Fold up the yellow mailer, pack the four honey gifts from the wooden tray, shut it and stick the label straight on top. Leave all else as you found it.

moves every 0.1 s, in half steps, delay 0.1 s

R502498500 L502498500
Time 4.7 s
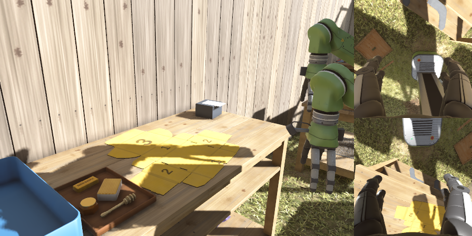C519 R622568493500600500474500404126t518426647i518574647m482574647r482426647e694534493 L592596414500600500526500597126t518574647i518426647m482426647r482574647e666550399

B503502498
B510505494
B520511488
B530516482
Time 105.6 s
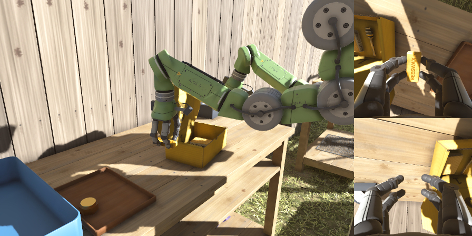C519 R549586539468593519447500415036t518474646i518526646m482526646r482474646e627560488 L493590462502599512451512413024t519522646i518481646m482480646r482521646e555550416

L583506614
L577506616e508498542
L575506616e504498548
Re498500500 L573504614e502498552
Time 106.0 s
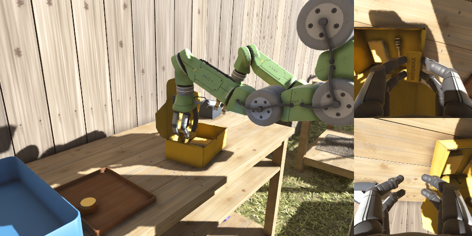C519 R549586539468593519447500415036t518474646i518526646m482526646r482474646e627561488 L509591485503599512448511415024t519522646i518481646m482480646r482521646e558550424

L567502602
L558502590
L548502574
L538502558
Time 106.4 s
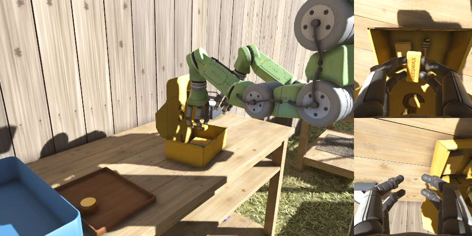C519 R549586539468593519447500415036t518474646i518526646m482526646r482474646e627560488 L520592504503599512448511415024t519522646i518481646m482480646r482521646e559548434

L522500532
hold
L502500498
hold
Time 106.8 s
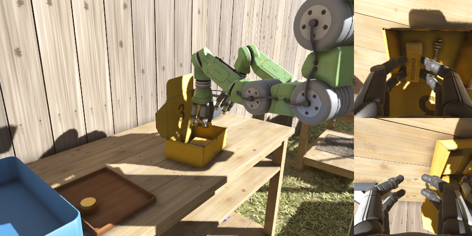C519 R549586539468593519447499415036t518474646i518526646m482526646r482474646e627560488 L523592509503599512448512415024t519522646i518481646m482480646r482521646e559547436

hold
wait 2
L500500496
hold
hold
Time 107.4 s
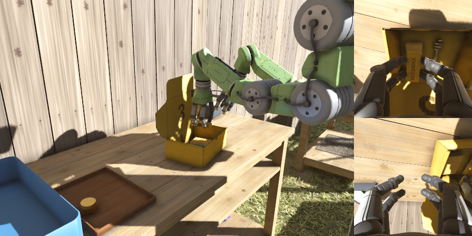C519 R549586539468593519447499415036t518474646i518526646m482526646r482474646e627560488 L523592509503599512448512415024t519522646i518481646m482480646r482521646e559548436

hold
L500526498
L500554498
L502566498
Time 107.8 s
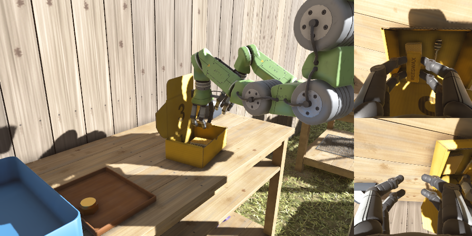C519 R549586539468593519447499415036t518474646i518526646m482526646r482474646e627560488 L523596508503599512448512415024t519522646i518481646m482480646r482521646e559550436

L502558498500500500500
L502548498
L500536498
L500518498
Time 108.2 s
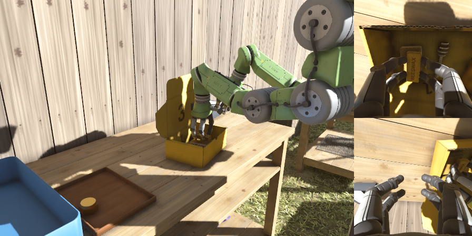C519 R549586539468593519447499415036t518474646i518526646m482526646r482474646e627560488 L523608509504599512448512415024t519522646i518481646m482480646r482521646e560554435

hold
hold
hold
Lt500493498i500509497m500510497r500490497
Lt500501500i500501500m500501500r500499500
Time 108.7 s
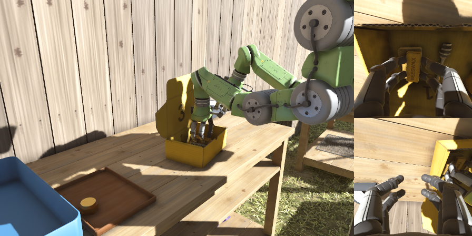C519 R549586539468593519447499415036t518474646i518526646m482526646r482474646e627560488 L523609508504599512448512415024t519522646i518481646m482480646r482520646e560555435

Li500499500m500499500r500501500
Lt500502500i500499500m500499500r500501500
Lt500502500i500498500m500498500r500502500
Lt500502500i500498500m500498500r500502500
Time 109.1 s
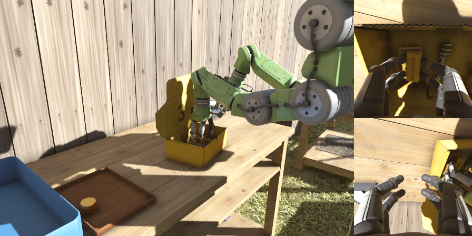C519 R549586539468593519447499415036t518474646i518526646m482526646r482474646e627560488 L523609508503599512448512415030t519524646i518478646m482477646r482523647e560555435

Lt500502500r500502500
Lt500500499r500503500
Lt500499500
Lt500499500
Lt500500501i500498500m500499500
Lt500501500
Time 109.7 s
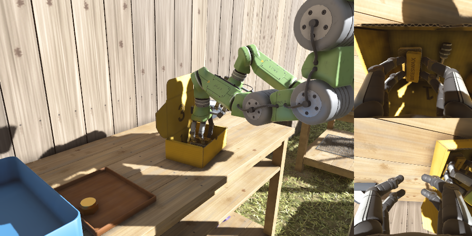C519 R549586539468593519447499415036t518474646i518526646m482526646r482474646e627560488 L523609508503599512448512415033t519525646i518476646m482475647r482526647e560555435

Lt500501500i500498500m500498500
L502482498t500506500i500494500m500494500r500505500
L502452498t500510500i500489500m500490500r500510500
L494428488m500491500
L482418468
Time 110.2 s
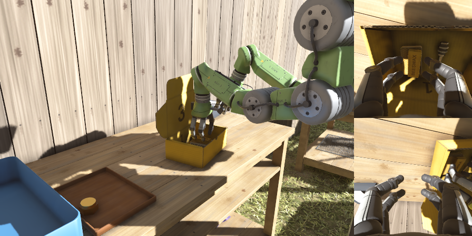C519 R549586539468593519447499415036t518474646i518526646m482526646r482474646e627560488 L523601508503599512448512415050t519534646i518467646m482467647r482533647e560552435

L464434438
L446464408
Re498498500 L433488388e492510450
L429494382
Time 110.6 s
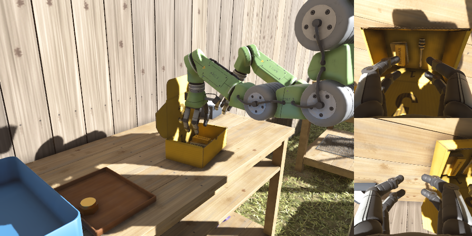C519 R549586539468593519447499415036t518474646i518526646m482526646r482474646e627560488 L512592491503599513448513415054t519535646i518464646m482465647r482535647e558550426

L429496384
L429494384
L429496384498496500500
L427498386498490500500
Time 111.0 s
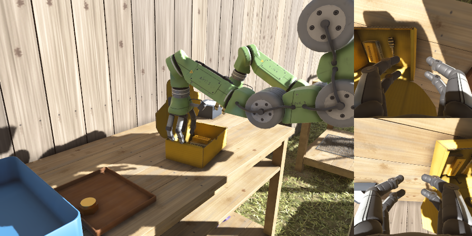C519 R549586539468593519447499415036t518474646i518526646m482526646r482474646e627560488 L498591468504599513449513415054t519535646i518464646m482465647r482535647e556550417

L421502390496476500500
L413506398494458500500
L407510402492444498500
L406512406492434498500
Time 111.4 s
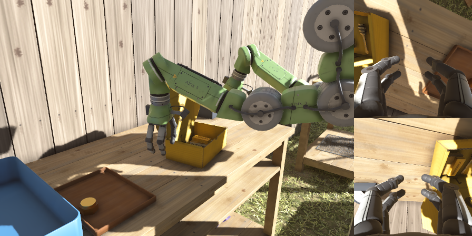C519 R549586539468593519447499415036t518474646i518526646m482526646r482474646e627560488 L480592446502599511473511404054t519535646i518464646m482465647r482535647e549549413

L404512408492430498500
L404512408492428500500
L404512406492428500500
L406512408492428500500
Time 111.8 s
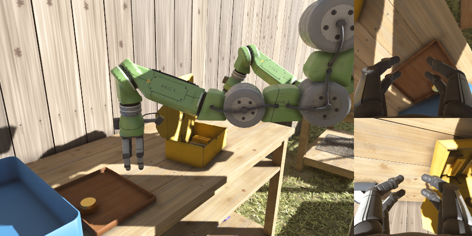C519 R549586539468593519447499415036t518474646i518526646m482526646r482474646e627560488 L460595427501600506523506403054t519535646i518464646m482465647r482535647e535545410

L410510414492432500500
L416510420494438500500
L426508430494446500500
L438506440494452502500
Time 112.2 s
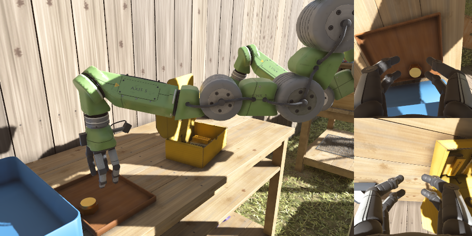C519 R549586539468593519447500415036t518474646i518526646m482526646r482474646e627560488 L442598410501600502562501422054t519535646i518464646m482465647r482535647e519538405

L456502458496466502500
L480500480
L496498496498496502500
hold
